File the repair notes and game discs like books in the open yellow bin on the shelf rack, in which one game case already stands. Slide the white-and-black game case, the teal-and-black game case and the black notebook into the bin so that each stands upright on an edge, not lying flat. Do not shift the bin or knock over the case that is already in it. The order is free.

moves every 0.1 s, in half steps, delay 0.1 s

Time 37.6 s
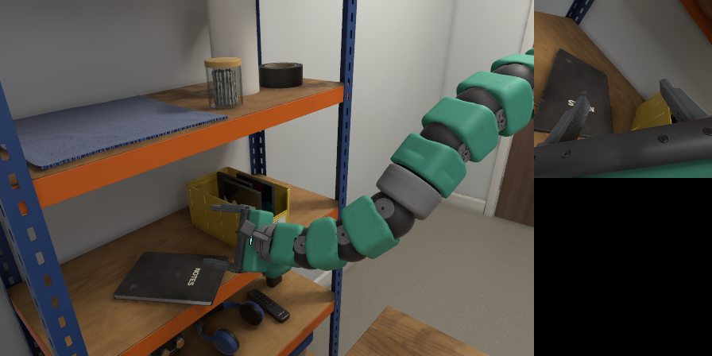C524 R462606412414518548508412547095e563554391

R428516516539468473500
R430516516537468474506
R441512517533470479500
R454512511526476485500
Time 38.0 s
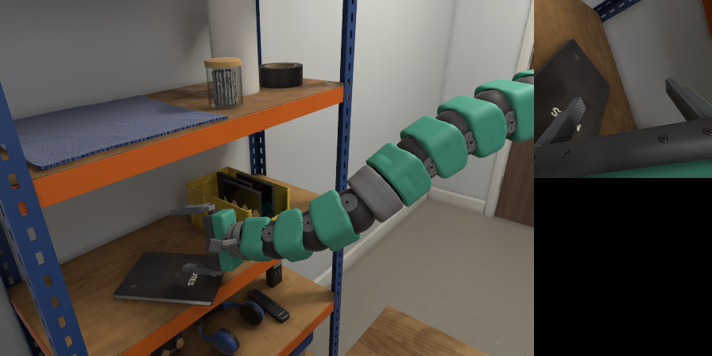C524 R447610416409524535482403519110e558564399

R474500504516486494500
hold
hold
hold
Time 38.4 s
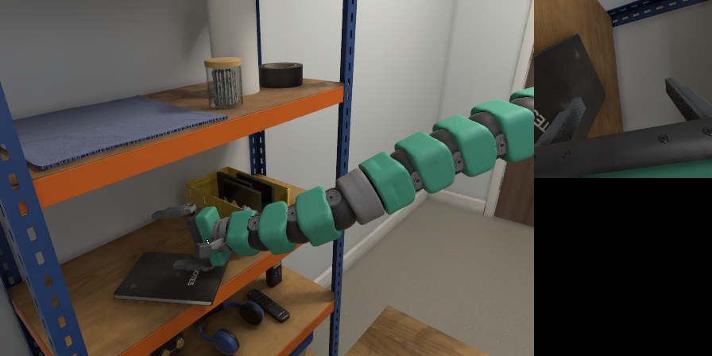C524 R442611417408525530476403508110e557567401

R500514496498498499500
R500528494499496497500
R500528494
R501516498
